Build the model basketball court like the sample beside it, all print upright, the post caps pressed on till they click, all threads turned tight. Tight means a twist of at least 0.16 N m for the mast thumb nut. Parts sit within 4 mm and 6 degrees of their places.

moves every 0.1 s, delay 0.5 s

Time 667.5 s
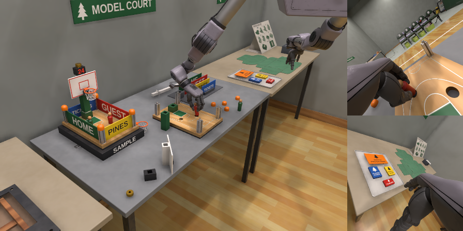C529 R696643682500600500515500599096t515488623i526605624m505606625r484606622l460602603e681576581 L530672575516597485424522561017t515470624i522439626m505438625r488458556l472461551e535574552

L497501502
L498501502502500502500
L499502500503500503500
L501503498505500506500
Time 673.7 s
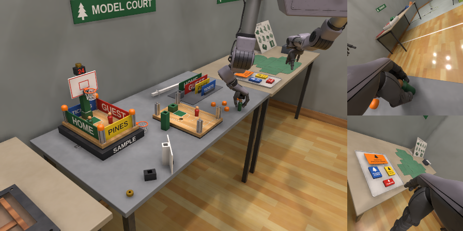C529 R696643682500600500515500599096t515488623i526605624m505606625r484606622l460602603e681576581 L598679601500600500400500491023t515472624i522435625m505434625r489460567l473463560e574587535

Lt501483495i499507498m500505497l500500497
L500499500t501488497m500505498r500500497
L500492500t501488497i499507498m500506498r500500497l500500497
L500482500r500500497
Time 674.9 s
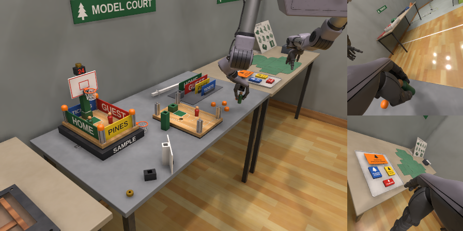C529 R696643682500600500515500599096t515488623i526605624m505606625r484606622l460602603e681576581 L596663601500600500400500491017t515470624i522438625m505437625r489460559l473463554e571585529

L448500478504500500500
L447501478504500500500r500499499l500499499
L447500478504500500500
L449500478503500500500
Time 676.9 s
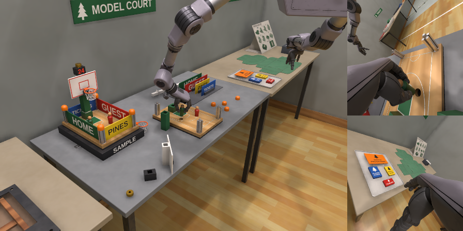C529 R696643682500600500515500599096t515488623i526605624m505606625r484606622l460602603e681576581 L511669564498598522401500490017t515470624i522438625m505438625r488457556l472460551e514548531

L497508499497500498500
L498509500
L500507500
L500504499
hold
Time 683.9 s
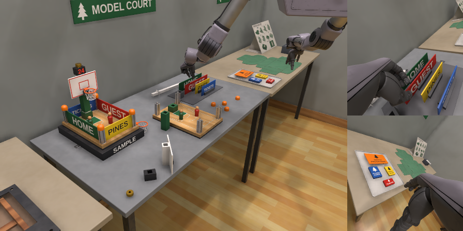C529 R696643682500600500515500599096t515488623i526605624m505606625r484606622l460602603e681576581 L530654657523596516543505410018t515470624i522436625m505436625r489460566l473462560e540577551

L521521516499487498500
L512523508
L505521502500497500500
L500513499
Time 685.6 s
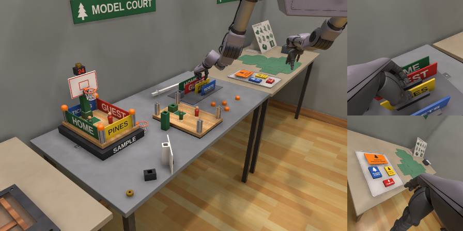C529 R696643682500600500515500599096t515488623i526605624m505606625r484606622l460602603e681576581 L549664673519595524578500437018t515470624i522436625m505436625r489460566l473462560e570586572

L500519500498501497500t500495500i500505500m500505500
L500517500t500494499i500503499m500502499l500500499
L500511500t500499500i500501500m500501500
Lt500499500i500501500m500501500
Lt501493498i500504499m500504499r500500499l500500499
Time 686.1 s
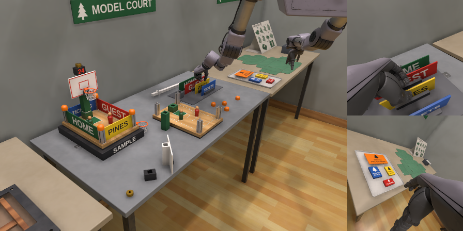C529 R696643682500600500515500599096t515488623i526605624m505606625r484606622l460602603e681576581 L549667673521595523578498437018t515470624i522436625m505436625r489460566l473462560e570586573

Lt500501500i500500501m500501500r500500501l500500501
Lt500498500i500502500m500503500r500500501l500500501
Lt499500502i500503501m500503501r500500501
Lt500498501i499505500
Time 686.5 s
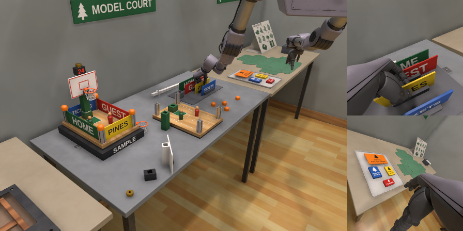C529 R696643682500600500515500599096t515488623i526605624m505606625r484606622l460602603e681576581 L549672673523595522577496437012t515466624i522439625m505439625r489460566l473462559e571585578

Lt500496500i500505500m500505500
Lt500494500i499506500m500505500
Lt500498499i500502499m500501499
Lt501488496i500505497m500504497r500500498l500500498
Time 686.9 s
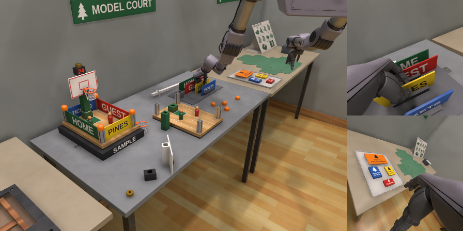C529 R696643682500600500515500599096t515488623i526605624m505606625r484606622l460602603e681576581 L548672673523595522577496437008t515464624i521441625m505442625r489460567l473462560e571585578

Lt503479491i499509495m500508495r500500497
Lt503474488i499512494m500511494l500500497
L500498500t503476489r500500497
L500492500i499513495m500512494r500500497l500500498
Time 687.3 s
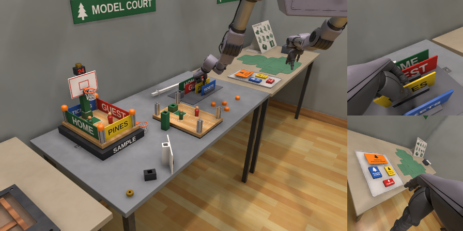C529 R696643682500600500515500599096t515488623i526605624m505606625r484606622l460602603e681576581 L548672673523595522577496437001t515462625i521446626m505446626r489460567l473462560e571585578

L499482500l500500498
L498467499499500501500r500500497l500500498
L498455496498502501500
L495451488496507501500i499514494r500499497l500499498
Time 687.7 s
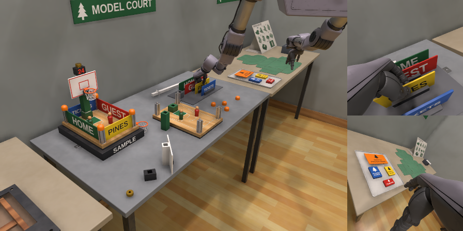C529 R696643682500600500515500599096t515488623i526605624m505606625r484606622l460602603e681576581 L548672673523595522577496437000t515459624i521446625m505446625r489460564l473462557e571585578

L492456480493511501500
L490470473491514502500
L490484471490516502500t504477490r500499498l500499498
L489494469489517502500
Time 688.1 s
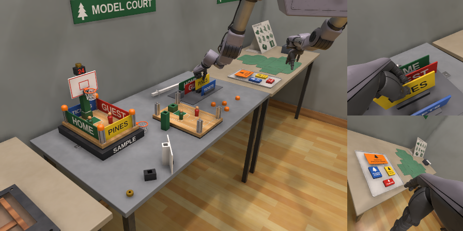C529 R696643682500600500515500599096t515488623i526605624m505606625r484606622l460602603e681576581 L548662672522595521577496437000t515459624i521446625m505446625r489460560l473462555e569586573

L489498470490517501500
L490500470491517501500r500499499l500499499
L491500471491518501500
L491499471491518501500
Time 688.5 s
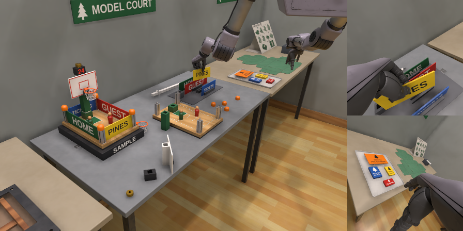C529 R696643682500600500515500599096t515488623i526605624m505606625r484606622l460602603e681576581 L545646663522597508566491425000t515459624i521446625m505446625r488459558l473461553e558585561

L491499471492518501500
L492500471493518500500
L494500472493518499500
L495499472494518499500
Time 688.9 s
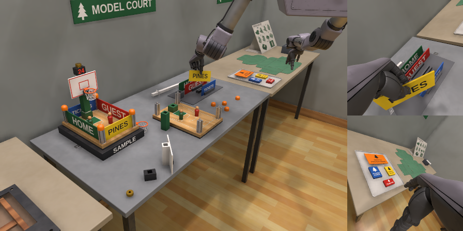C529 R696643682500600500515500599096t515488623i526605624m505606625r484606622l460602603e681576581 L541646649519597489546481413000t515459624i521446625m505446625r488458556l472460552e546581553

L495498472494519499500
L495499473495518498500
L496499474495518498500
L497499473495518497500
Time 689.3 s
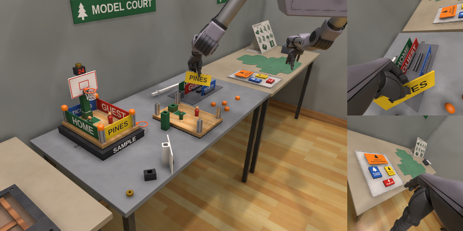C529 R696643682500600500515500599096t515488623i526605624m505606625r484606622l460602603e681576581 L538645636513596474522471407000t515459624i521446625m505446625r488457556l472460551e535574547

L498498474496518497500
L497498474496519497500
L498498474496519496500
L499499475497519495500
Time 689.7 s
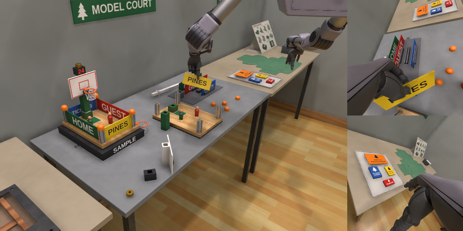C529 R696643682500600500515500599096t515488623i526605624m505606625r484606622l460602603e681576581 L535645624506593463496464407000t515459624i521446625m505446625r488457556l472460551e526566542

L499498475497519495500
L500498475497519495500
L500498476497518495500
L501498476498518494500
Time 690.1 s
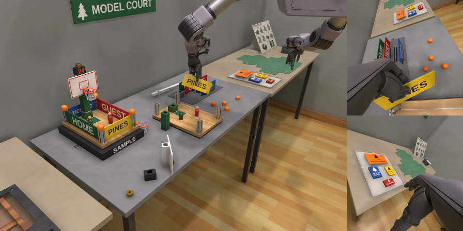C529 R696643682500600500515500599096t515488623i526605624m505606625r484606622l460602603e681576581 L534644612499590457469459414000t515459624i521446625m505446625r488457556l472460551e518557540

L501497477498518494500
L501497478498518494500
L502498478498518494500
L502498478498518493500
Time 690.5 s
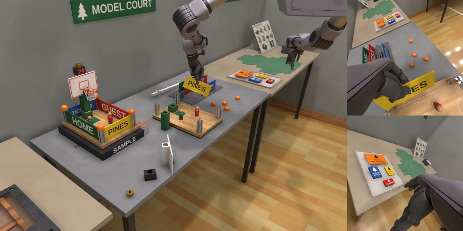C529 R696643682500600500515500599096t515488623i526605624m505606625r484606622l460602603e681576581 L534643602493589455444459428000t515459624i521446625m505446625r488457556l472460551e512548540

L502498478498518493500
L502497479498518492500
L503497479498517492500
L503497479498518492500
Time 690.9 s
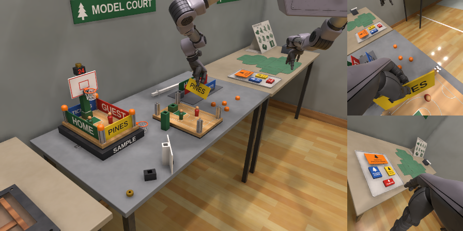C529 R696643682500600500515500599096t515488623i526605624m505606625r484606622l460602603e681576581 L535642592488589455424463447000t515459624i521446625m505446625r488457556l472460551e507541541

L503498482499516493500
L502499489499510495500
L500499496
hold
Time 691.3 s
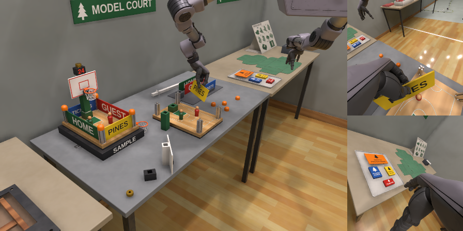C529 R696643682500600500515500599096t515488623i526605624m505606625r484606622l460602603e681576581 L536641583486589457409471470000t515459624i521446625m505446625r488457556l472460551e506537541

hold
L502499492500507497500
L503498484499514493500
L504497480499517491500
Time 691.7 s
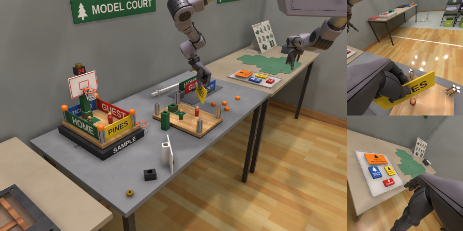C529 R696643682500600500515500599096t515488623i526605624m505606625r484606622l460602603e681576581 L537641577486590458403479488000t515459624i521446625m505446625r488457556l472460551e505537541

L504497481499517491500
L505497482499517491500
L505497482499517490500
L505497482498517490500
